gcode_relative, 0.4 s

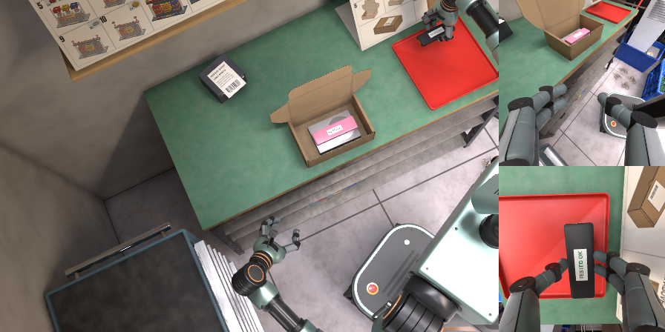R 479 -599 912, 5 9 -99, 91 -42 0, 35, tips 0 -28 145, 12 24 147, -12 25 147. L 459 206 977, 13 -75 -64, -98 -17 0, 46, tips 0 32 145, 12 -30 147, -12 -31 147. Base. Camera 209 355 2571, 27 -14 -95, -77 -62 -13

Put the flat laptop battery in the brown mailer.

T1 G91 G1 X-22.1 Y79.1 Z22.1 A-0.1 B3.0 C3.0 S20.8
T2 G91 G1 X0.0 Y0.0 Z0.0 A0.0 B0.0 C0.0 S45.8
